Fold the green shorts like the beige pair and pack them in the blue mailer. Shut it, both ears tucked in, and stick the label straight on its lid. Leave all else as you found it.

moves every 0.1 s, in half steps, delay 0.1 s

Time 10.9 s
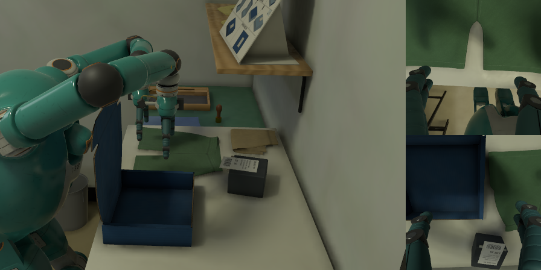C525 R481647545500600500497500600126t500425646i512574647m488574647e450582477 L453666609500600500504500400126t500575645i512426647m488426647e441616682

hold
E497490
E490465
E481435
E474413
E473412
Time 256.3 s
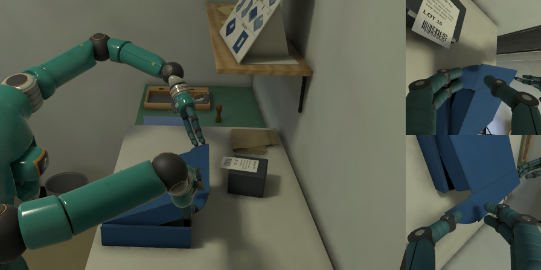C525 R501648475519568571506427568033t500475645i512525647m488524647e424618398 L503651558537563432501426433033t500525646i512475647m488476646e418605635

R508518502500500506500 L508516500500500504500
R508520502500500506500 L510516500500500506500
R508520500500500506500 L510518500500500506500
R510520500500500506500 L508520500500500506500
R508522500498500508500 L506520500500500506500
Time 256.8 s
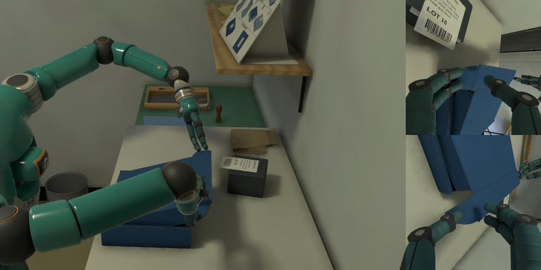C525 R503653475515569571511427568033t500475645i512525647m488524647e427621401 L505655558534565432505426433033t500525646i512475647m488476646e421607633

R508522502498500508500 L508520500500500506500
R508522500500500508500 L506522500500500506500
R508526500500500508500 L506522500500500506500
R508526500500500508500 L506522500500500508500
R506526500500500508500 L506524500500500508500e514502488
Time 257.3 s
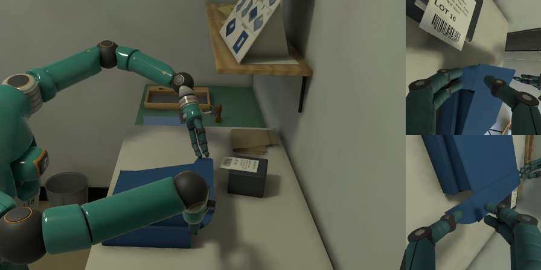C525 R505660475509570571516429568033t500475645i512525647m488524647e431624405 L507661558530567432510427433033t500525646i512475647m488475646e425610631

R506526500500500508500e510506510 L506526500500500506500e510502488
R506526500500500508500e508506510 L504522500500500506500e510508490
R504522502500500506500e508508510 L502520498500500508500e510510492
R502526502500500506500e508512510 L502524500502500508500
R502526502500500506500e506512510 L502522498500500506500
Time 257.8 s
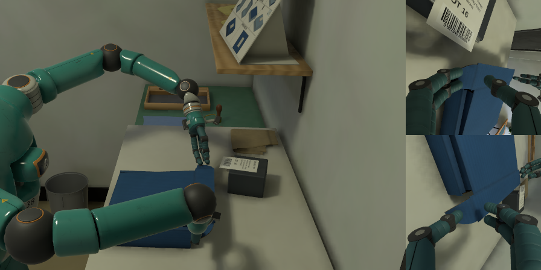C525 R506667475504571571521430568033t500475645i512525647m488524647e433627408 L508668558525569432515428432033t500525646i512475647m488475646e428612628

R502524502500500506500 L502520498500500506500
R502522502500500506500 L502522500500500506500
R502520504t500498500 L502520498500500504500
R500518504500500502500 L502516496500500504500
R500516504 L500516496
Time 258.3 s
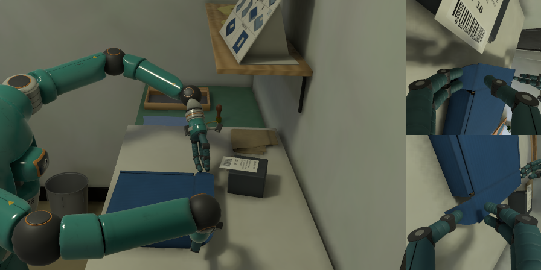C525 R506673476501571571524431568033t500475645i512525647m488524647e435629410 L508673557521570432518429432033t500525646i512475647m488476646e430614626

R500516506500500502500 L500516496500500502500
R500516508t500498501 L500514494500500502500
R500514510 L500512492500500502500
R500508508 L500508494m500498501
hold
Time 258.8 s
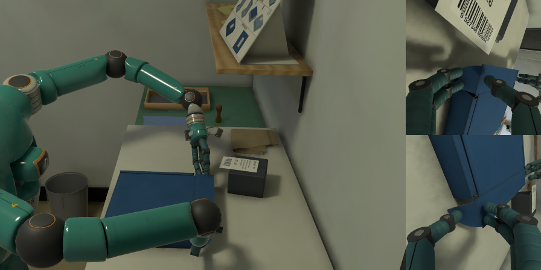C525 R506676478500571571525431568034t500474646i512525647m488524647e436631411 L508676556520570432520429432032t500525646i512475647m488477646e431616625

R500500500
Lm500498501
Rt500501500 Lm500498501
R502500502 L500502498
R502500504 L500502496m500498501
R502500506 L502504494
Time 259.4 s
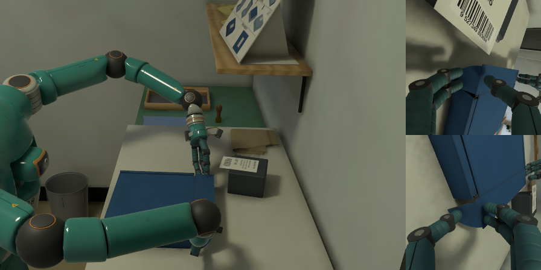C525 R506676478501571571525431568034t500474646i512525647m488524647e436631411 L508676555520570432520429432033t500525646i512475647m488476647e431616625

R502500508 L502504494
R502500508 L502504496500498500500m500499500
R502500506 L500502494
R502502508t500502500 L500502494
R502502508 L500504492
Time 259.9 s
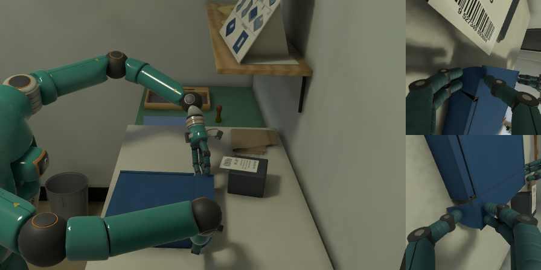C525 R507676479501571571525431568034t500473646i512525647m488524647e436632412 L508677554520571432520429432034t500525646i512475647m488474647e432616624

R502502508 L500504492
R500502508t500502499 L500504494m500501499
R500502508 L502504494
R500502508 L502504494
R500502506 L500502494m500501500
